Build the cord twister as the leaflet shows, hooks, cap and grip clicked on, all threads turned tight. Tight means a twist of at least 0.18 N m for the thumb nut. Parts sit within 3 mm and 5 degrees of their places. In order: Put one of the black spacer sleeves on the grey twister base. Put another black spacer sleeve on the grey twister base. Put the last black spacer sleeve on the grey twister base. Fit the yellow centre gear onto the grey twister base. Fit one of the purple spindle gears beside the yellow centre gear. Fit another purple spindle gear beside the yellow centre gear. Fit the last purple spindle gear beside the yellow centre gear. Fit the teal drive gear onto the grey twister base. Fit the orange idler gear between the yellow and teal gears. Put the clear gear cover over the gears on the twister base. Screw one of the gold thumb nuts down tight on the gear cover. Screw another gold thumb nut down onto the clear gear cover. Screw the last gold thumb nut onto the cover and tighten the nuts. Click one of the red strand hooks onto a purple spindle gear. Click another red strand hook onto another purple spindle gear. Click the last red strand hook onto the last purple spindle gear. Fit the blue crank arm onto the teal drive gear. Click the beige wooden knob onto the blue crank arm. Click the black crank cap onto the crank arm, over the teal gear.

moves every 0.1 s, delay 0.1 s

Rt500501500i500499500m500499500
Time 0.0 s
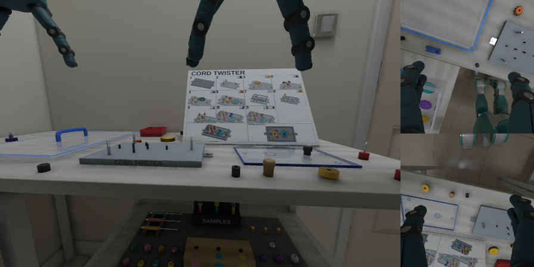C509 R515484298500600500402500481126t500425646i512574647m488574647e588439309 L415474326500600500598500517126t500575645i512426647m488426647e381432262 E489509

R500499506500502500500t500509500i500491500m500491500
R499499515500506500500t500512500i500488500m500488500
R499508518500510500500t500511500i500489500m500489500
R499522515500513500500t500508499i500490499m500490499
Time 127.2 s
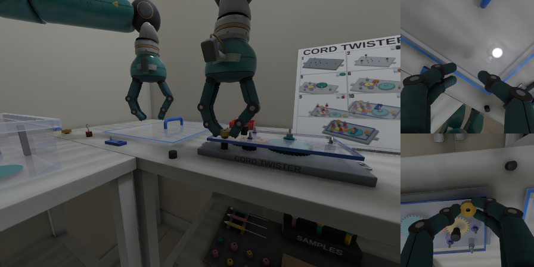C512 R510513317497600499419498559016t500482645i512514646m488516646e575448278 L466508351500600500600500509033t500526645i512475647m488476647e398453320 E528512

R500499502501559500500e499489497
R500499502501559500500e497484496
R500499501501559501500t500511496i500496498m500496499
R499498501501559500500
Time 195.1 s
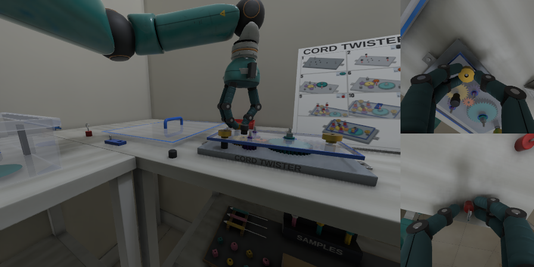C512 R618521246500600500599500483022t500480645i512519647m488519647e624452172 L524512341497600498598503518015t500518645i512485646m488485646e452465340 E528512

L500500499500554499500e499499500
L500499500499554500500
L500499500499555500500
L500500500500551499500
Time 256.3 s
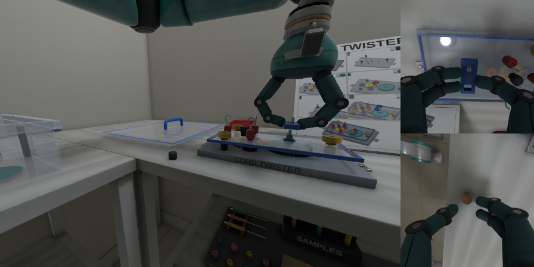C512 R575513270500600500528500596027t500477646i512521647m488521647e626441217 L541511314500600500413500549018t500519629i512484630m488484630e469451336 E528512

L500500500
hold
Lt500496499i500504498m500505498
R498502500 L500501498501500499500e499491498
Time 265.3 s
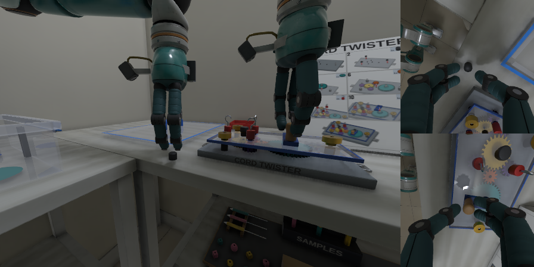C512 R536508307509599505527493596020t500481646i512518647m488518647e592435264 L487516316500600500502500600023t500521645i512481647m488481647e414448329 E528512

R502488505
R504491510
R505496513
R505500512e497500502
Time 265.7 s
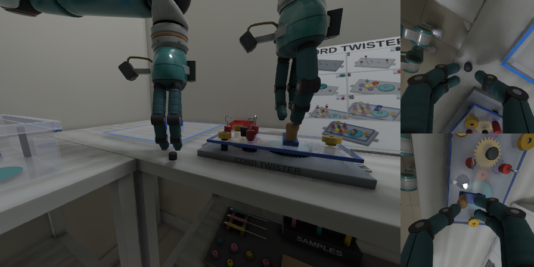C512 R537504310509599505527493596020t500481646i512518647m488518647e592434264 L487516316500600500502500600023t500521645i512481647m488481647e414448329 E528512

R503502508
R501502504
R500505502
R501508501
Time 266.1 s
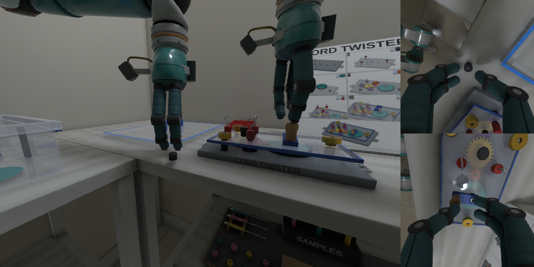C512 R538504313509599505527493596021t500480646i512518647m488518647e591434265 L487516316500600500502500600023t500521645i512481647m488481647e414448329 E528512

R501510501
R501513501
R501516501t500499500
R501518502
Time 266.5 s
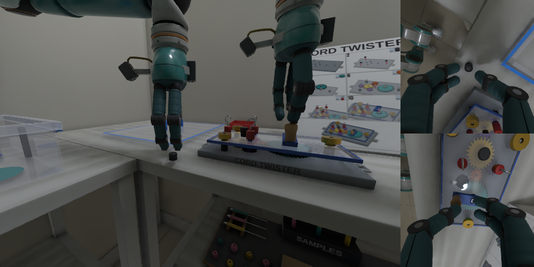C512 R538505313509600505527493596019t500483644i512518647m488518647e591435265 L487516316500600500502500600023t500521645i512481647m488481647e414448329 E528512

R502519503t500497502
R502518503
Rt500496505
Rt500495505
hold
R502515504t500494506
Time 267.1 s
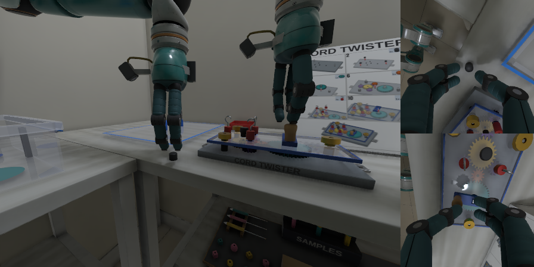C512 R538505313509600504527494596018t500484643i512518647m488518647e591435266 L487516316500600500502500600023t500521645i512481647m488481647e414448329 E528512

R502511503t500493506
R502508503t500493505
R502505502t500493504
R502503501
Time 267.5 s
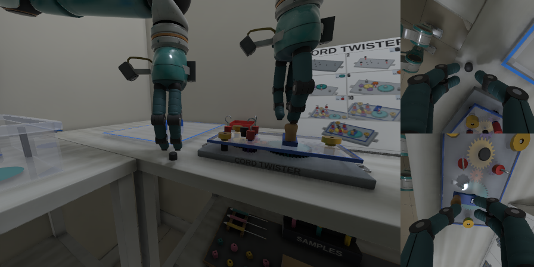C512 R538504313509600504527494596020t500482646i512518647m488518647e591435265 L487516316500600500502500600023t500521645i512481647m488481647e414448329 E528512

R501502501t500495502
R500502497
R497502490t500498500
R496503486t500499499
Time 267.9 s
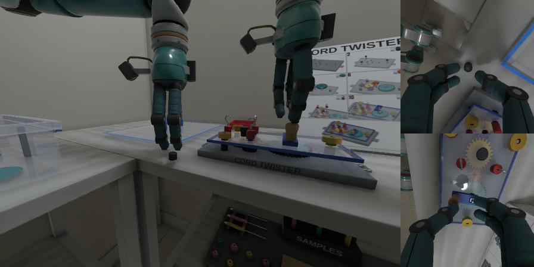C512 R538504313509600504527493596023t500478648i512518647m488518647e591434265 L487516316500600500502500600023t500521645i512481647m488481647e414448329 E528512

R497504487
R499506492t500502498e501498498
R499509496t500503498
R500511499
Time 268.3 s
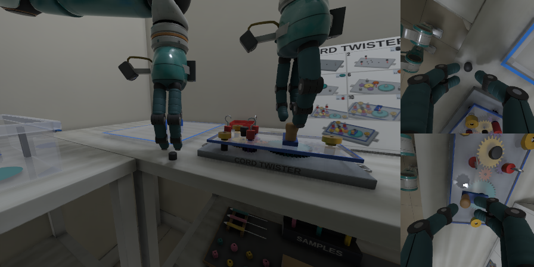C512 R537505308509599505527493596024t500477647i512518647m488518647e592433264 L487516316500600500502500600023t500521645i512481647m488481647e414448329 E528512

R500510500t500502499
R500507500
R500504500
hold
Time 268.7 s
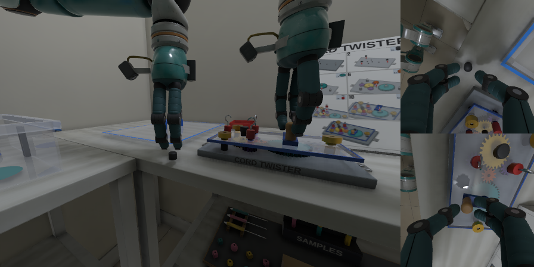C512 R537509308509599505527493596021t500480646i512518647m488518647e592435264 L487516316500600500502500600023t500521645i512481647m488481647e414448329 E528512

hold
Rt500501500i500499500m500499500 L500502500
Rt500505500i500494500m500494500 L499508501
L498514503
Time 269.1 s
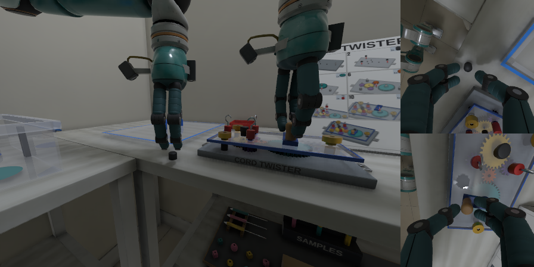C512 R537509308509599505527493596021t500481645i512518647m488518647e592435264 L487516316500600500502500600023t500521645i512481647m488481647e414448329 E528512

Rt500505500i500494500m500494500 L498515502
Rt500501500i500499500m500494500 L499512501
Rm500494500 L500507500
Rt500502499i500498499m500499499 L500502500
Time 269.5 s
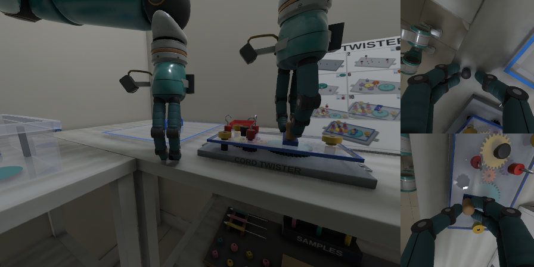C512 R537509308509599505527493596011t500485646i512514647m488512647e592435264 L486522316500600499502501600023t500521645i512481647m488481647e414450329 E528512

R500499500t500504499i500496499m500500499
R500497500m500500499
R500496500i500497499 Lt500500501
R500496500m500498499
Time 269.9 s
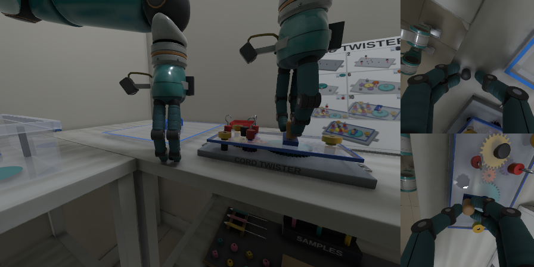C512 R537509308509599505527493596010t500485646i512513647m488511647e592435264 L486522316500600500502500600023t500521645i512481647m488481647e414450330 E528512

hold
hold
hold
hold
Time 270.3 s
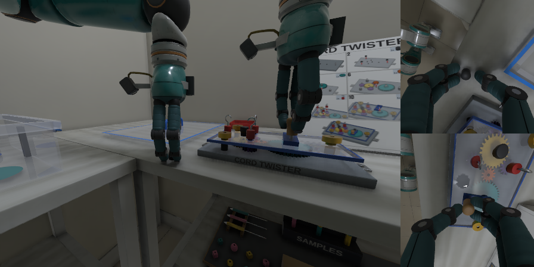C512 R537508308509599505527493596010t500485646i512513647m488511646e592434264 L486522316500600500502500600022t500520646i512481647m488481647e414450330 E528512

R500496500t500506498i500495498m500497499
R500492500t500507497i500494498m500496499
R500493501t500507497m500495498
Rt500507497i500493498
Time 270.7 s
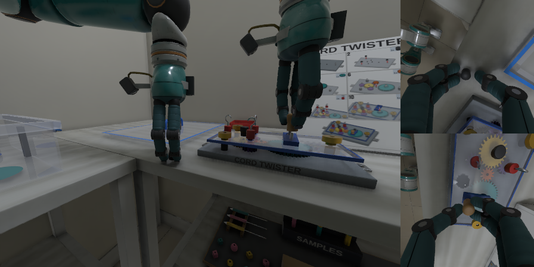C512 R537505308509599505527493596009t500486645i512513647m488510646e592434264 L486522316500600500502500600022t500520646i512481647m488481647e414450330 E528512

R500500500
hold
hold
Rt500507497i500492497 Lt500501500
R500501499500500501500
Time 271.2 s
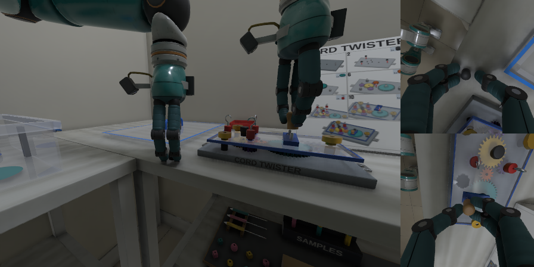C512 R537505308509599505527493596008t500486645i512513647m488510646e592434264 L486522316500600500502500600022t500520646i512481647m488481647e414450330 E528512

R499503498501500502500
R499503498501500502500m500495498
R500502499t500508497
R500504500
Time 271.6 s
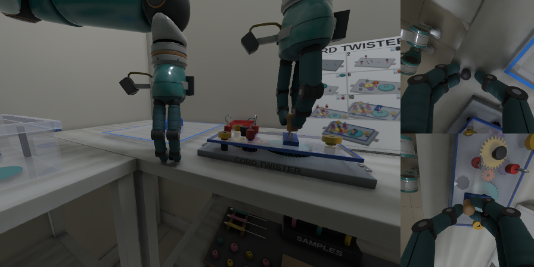C512 R536506307507600506527492596008t500487645i512513647m488510646e593434263 L486522316500600500502500600022t500520645i512481647m488481647e414450330 E528512

R500507501
R501508500
R501507500
R501505500i500492497m500498500
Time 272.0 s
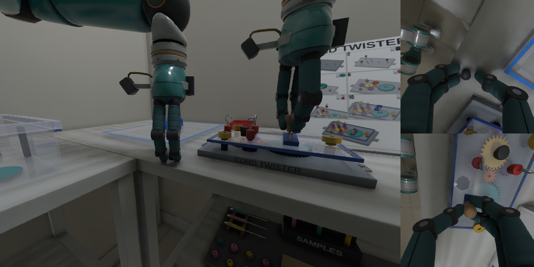C512 R536508307507600506527492596003t500489644i512512647m488507645e594435263 L486522316500600500502500600022t500520645i512481647m488481647e414450330 E528512

R500504501
hold
hold
R500500500
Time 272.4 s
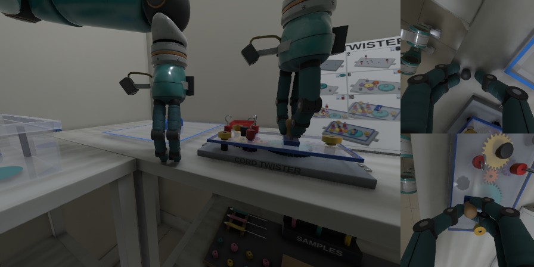C512 R537510307507600506528492596003t500489644i512511647m488507646e594436264 L486522316500600500502500600022t500520645i512481647m488481647e414450330 E528512

Lt500501501
hold
R500501500t500503499i500495498
Rt500499500i500499500m500501500
Rt500498500i500502500m500502500
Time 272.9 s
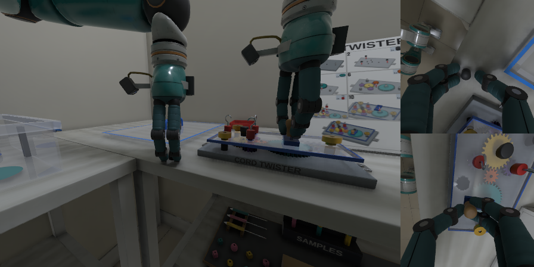C512 R537510307507600506528492596004t500489644i512512647m488507646e594436264 L486522316500600500502500600022t500520646i512481647m488481647e414450330 E528512

Rt500497500i500503500m500503500
Rt500497500i500504500m500505500
Rt500495500i500505499m500509500
Rt500495501i500504500m500509501
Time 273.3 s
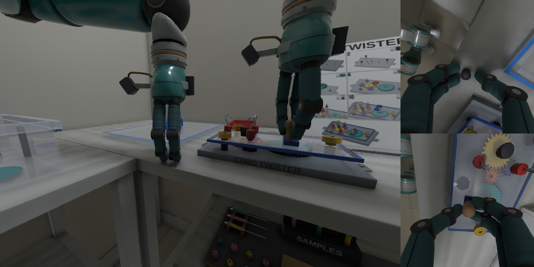C512 R537510307507600506528492596011t500485644i512515647m488510645e594436264 L486522316500600500502500600022t500520646i512481647m488481647e414450330 E528512

Rt500497501
Rt500498501i500501500m500503501
hold
Lt500501500
hold
R500499500
hold
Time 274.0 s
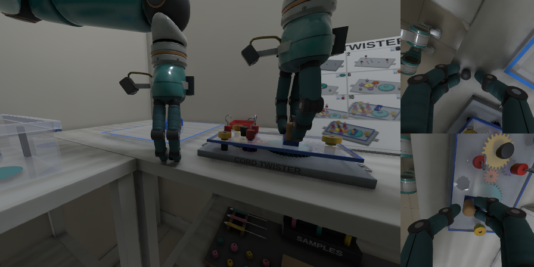C512 R537510307507600506527492596020t500481646i512518646m488518647e594436264 L486522316500600500502500600022t500520645i512481647m488481647e414450330 E528512

R500494501e500494497
R501485501e499489495
R501483505
R502489510
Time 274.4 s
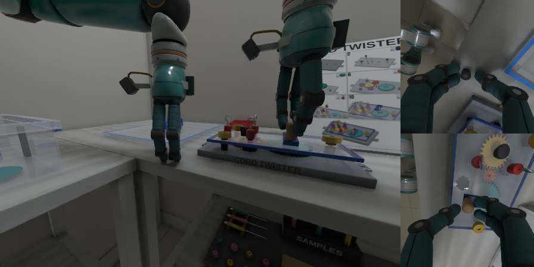C512 R537507307507600506527492596020t500481646i512518646m488518647e594434263 L486522316500600500502500600022t500520645i512481647m488481647e414450330 E528512

R503495513
R504499512
R503501509 Lt500501501
R501503504
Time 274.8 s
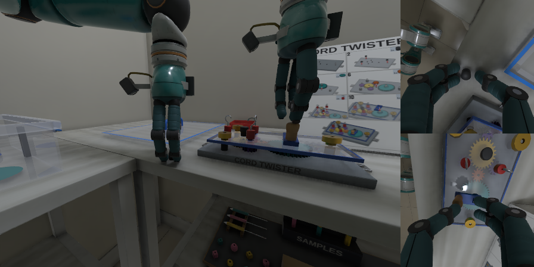C512 R538504313507600506528492596020t500481646i512518646m488518647e592434264 L486522316500600500502500600023t500520645i512481647m488481647e414450330 E528512

R500505501
R500508500
R500511499
R500513499t500498501
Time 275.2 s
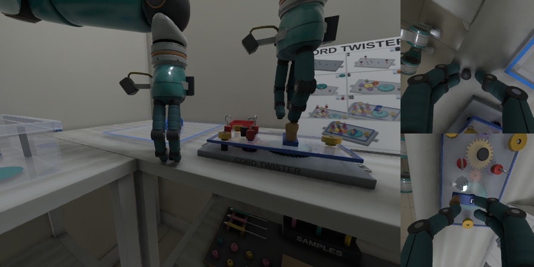C512 R538504313507600506527492596019t500482645i512518646m488518647e592435264 L486522316500600500502500600023t500521646i512481647m488481647e414450330 E528512

R501516499
R501518499t500495503
R501518500t500493504
Rt500490505 Lt500499500
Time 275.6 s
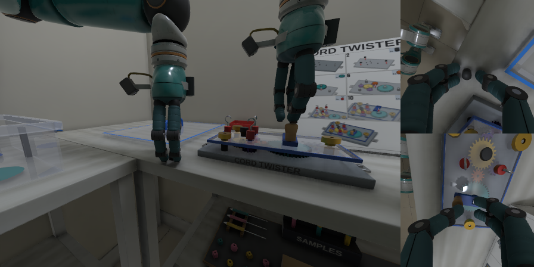C512 R538505312507600506527493596014t500487642i512518646m488518647e593435265 L486522316500600500502500600023t500521646i512481647m488481647e414450330 E528512

Rt500488506
Rt500487507
Rt500486507 Lt500499499
Rt500485507
R502518502t500483507
R502519501t500482507 Lt500499500
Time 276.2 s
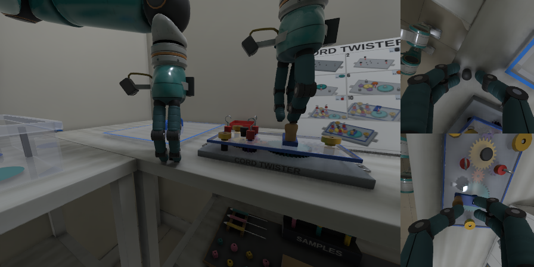C512 R538505312507600506527493596015t500486643i512518646m488518647e593435265 L486522316500600500502500600023t500521645i512481647m488481647e414450330 E528512

R503519501t500482507
Rt500481507
hold
R502520500t500480507
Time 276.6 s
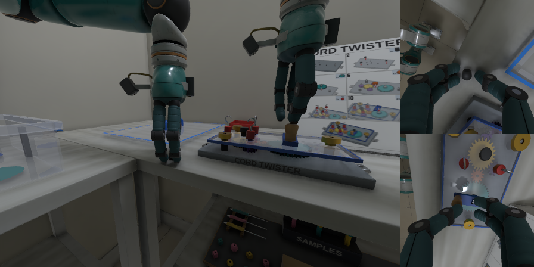C512 R538505313506600506527493596017t500484644i512518646m488518647e593435264 L486522316500600500502500600022t500520645i512481647m488481647e414450330 E528512

Rt500480507
hold
R502518500t500480507
R502513501t500480507
R502508501
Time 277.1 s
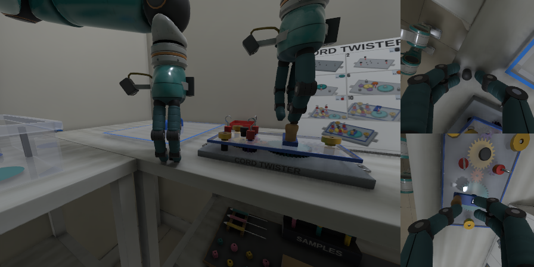C512 R538505313506600506527493596018t500483645i512518646m488518647e593435264 L486522316500600500502500600022t500520645i512481647m488481647e414450330 E528512

R501504501t500482505
R501503500t500484503
R501503499t500489501
R500504496t500496500
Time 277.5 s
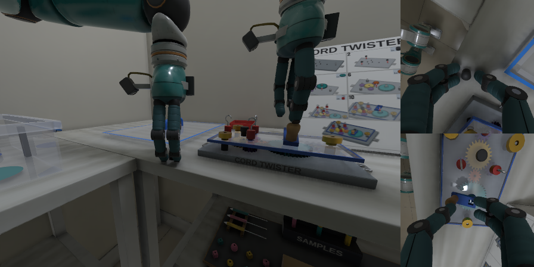C512 R538503313506600505528493596031t500470650i512518646m488518647e593435264 L486522316500600500502500600022t500519645i512481647m488481647e414450330 E528512

R498502491t500503499
R497502488t500506499e501494496 Lt500501501
R497504487t500508498
R497507491t500509498 Lt500502501
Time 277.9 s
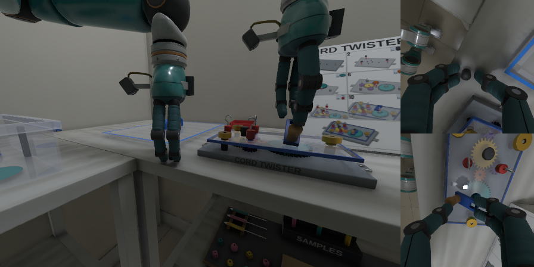C512 R537504309507600506528492596031t500470649i512518646m488518647e593433263 L486522316500600500502500600021t500519645i512481647m488481647e414450330 E528512

R498510496t500509497
R500511499
R500511500
R500508500
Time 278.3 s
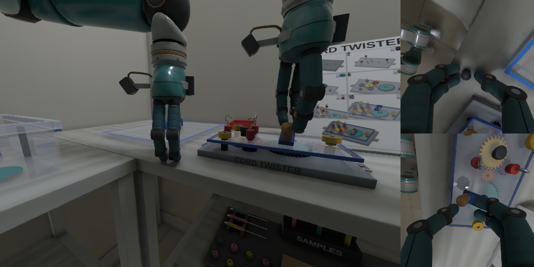C512 R537507307507600506528492596022t500479646i512518646m488518647e593434263 L486522316500600500502500600021t500519646i512481647m488481647e414450330 E528512

R500504500t500501500
Lt500503500
hold
hold
Rt500505500i500495500m500495500
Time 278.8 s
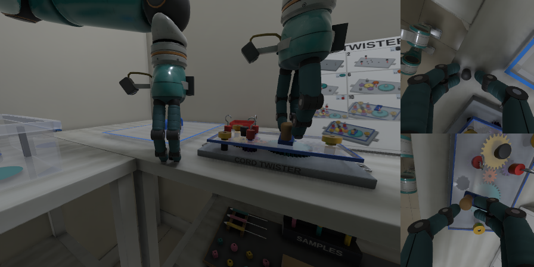C512 R537509307507600506528492596020t500481646i512518646m488518647e594435264 L486522316500600500502500600022t500520645i512481647m488481647e414450330 E528512

Lt500502501
Rt500506500m500495500
Rt500506500i500495500m500495500
Rt500500499i500500499m500495500
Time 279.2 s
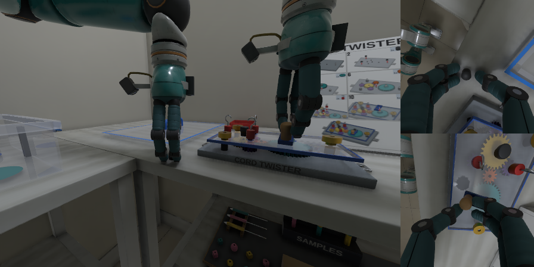C512 R537509307507600506528492596012t500485646i512515647m488513647e594435264 L486522316500600500502500600023t500521645i512481647m488481647e414450330 E528512

Rm500495500
Rt500499499i500500499m500495500 Lt500502501
Rm500495500
Rt500502499i500499500m500499499
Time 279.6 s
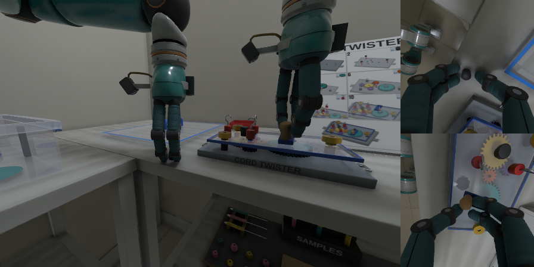C512 R537509308507600506528492596010t500485645i512515646m488508647e594435264 L486522316500600500502500600023t500520645i512481647m488481647e414450330 E528512

hold
Ri500498500
R500498500t500502500
R500497500
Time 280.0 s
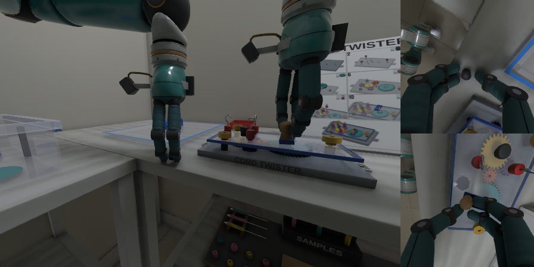C512 R537509307507600506528492596008t500486645i512515647m488507646e594435264 L486522316500600500502500600023t500520645i512481647m488481647e414450330 E528512

R500496501
R500497501 Lt500502501
hold
R500500500
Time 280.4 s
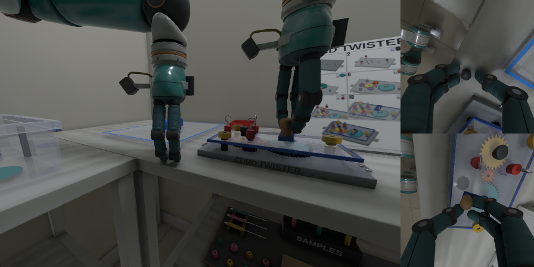C512 R537508308507600506527492596007t500487645i512515647m488507646e593435263 L486522316500600500502500600022t500520645i512481647m488481647e414450330 E528512

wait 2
R502500500499497503500
R504499501497495506500
R506499501497494507500
R506500501497494507500
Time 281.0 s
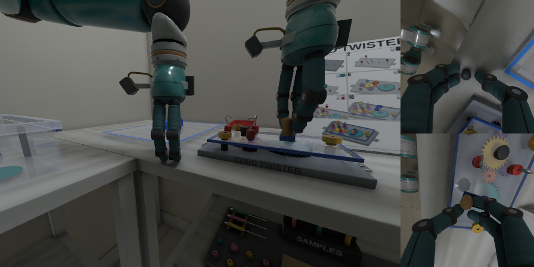C512 R538508308501600504523496597007t500487645i512515647m488507646e597437262 L486522316500600500502500600022t500520646i512481647m488481647e414450330 E528512

R505500502496494507500i500498499
R505500502496495507500
R503500501498496504500
hold
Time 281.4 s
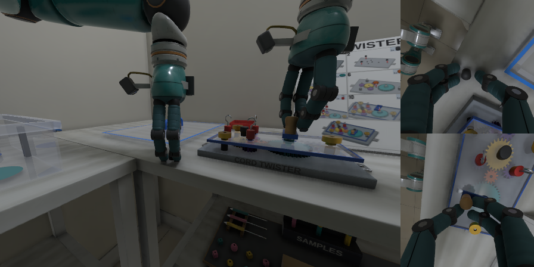C512 R539507308492600499516502599007t500487645i512515646m488507646e601440261 L486522316500600500502500600022t500520646i512481647m488481647e414450330 E528512

R500500500500500500500
Rt500502501i500498501m500498501
Rt500503501i500497501m500497501
Rt500504501i500496501
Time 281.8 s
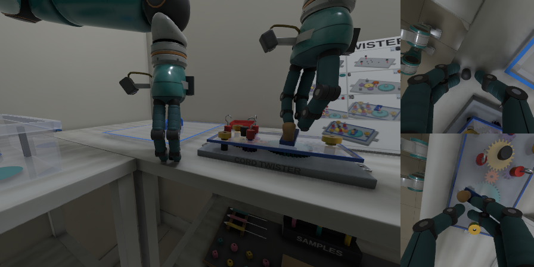C512 R539507308491600498515503599005t500488645i512513646m488507646e601441260 L486522316500600500502500600022t500520646i512481647m488481647e414450330 E528512

Rt500501500i500499500m500503500
R500497500t500489500i500509500m500515500
R500493500t500487500i500511500m500516500
R500491500501508499500
